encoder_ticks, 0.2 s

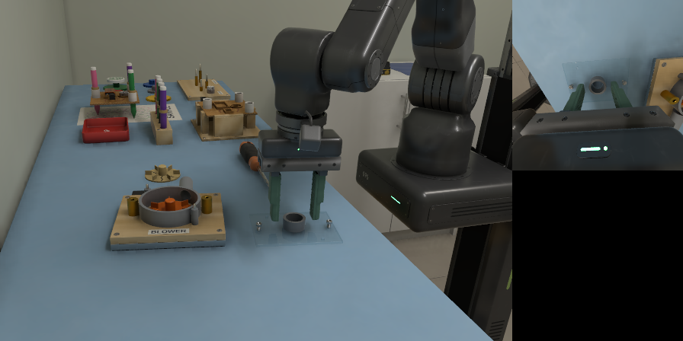R joints -38 37 97 0 46 136, 452 219 852, 0 0 -100, 99 -14 0, 50. Torso joints 409. Base. Camera 682 799 1172, -26 -89 -38, -96 27 3
1621,2471,3152,2047,2571,3593,50,409,0,0,2048

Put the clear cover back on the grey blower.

1621,2486,3157,2047,2550,3593,50,409,0,0,2048
